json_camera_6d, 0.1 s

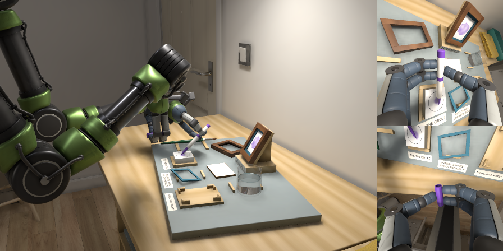R -91 33 949, -9 88 47, 40 46 -79, 8, tips 0 -13 130, 12 11 130, -12 11 130. L 48 32 1103, 75 65 -12, 2 -21 -98, 6, tips 0 12 129, 12 -11 130, -12 -10 130. Base. Camera 1310, -2 -95 -30
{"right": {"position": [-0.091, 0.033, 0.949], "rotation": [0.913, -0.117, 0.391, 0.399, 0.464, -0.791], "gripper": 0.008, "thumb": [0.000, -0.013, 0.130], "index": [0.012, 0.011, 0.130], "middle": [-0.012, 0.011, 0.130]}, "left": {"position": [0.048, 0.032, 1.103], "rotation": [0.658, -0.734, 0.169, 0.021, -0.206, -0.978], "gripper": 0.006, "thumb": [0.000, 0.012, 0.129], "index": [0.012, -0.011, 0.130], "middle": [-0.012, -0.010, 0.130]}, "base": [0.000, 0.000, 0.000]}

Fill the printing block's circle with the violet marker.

{"right": {"position": [-0.091, 0.033, 0.950], "rotation": [0.913, -0.117, 0.391, 0.399, 0.464, -0.791], "gripper": 0.000, "thumb": [0.000, -0.007, 0.127], "index": [0.012, 0.006, 0.128], "middle": [-0.012, 0.006, 0.127]}, "left": {"position": [0.054, 0.030, 1.114], "rotation": [0.658, -0.734, 0.168, 0.020, -0.206, -0.978], "gripper": 0.000, "thumb": [0.000, 0.002, 0.123], "index": [0.012, 0.000, 0.123], "middle": [-0.012, -0.002, 0.126]}, "base": [0.000, 0.000, 0.000]}
